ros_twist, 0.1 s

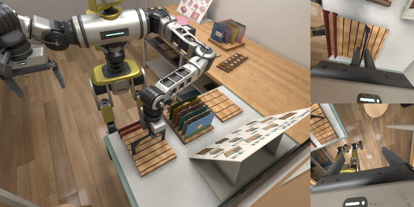R 298 -286 340, 0 0 -100, 0 -100 0, 110. L 458 29 123, 0 0 -100, 99 13 0, 14. Base. Camera 795 -110 700, -62 27 -73, 38 92 2

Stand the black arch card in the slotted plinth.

right_twist: {linear: {x: 0.000, y: 0.000, z: 0.000}, angular: {x: 0.00, y: 0.00, z: 0.00}}
right_gripper: {position: 0.110}
left_twist: {linear: {x: 0.000, y: 0.000, z: 0.000}, angular: {x: 0.00, y: 0.00, z: 0.00}}
left_gripper: {position: 0.000}
cmd_vel: {linear: {x: 0.000, y: 0.000}, angular: {z: 0.00}}
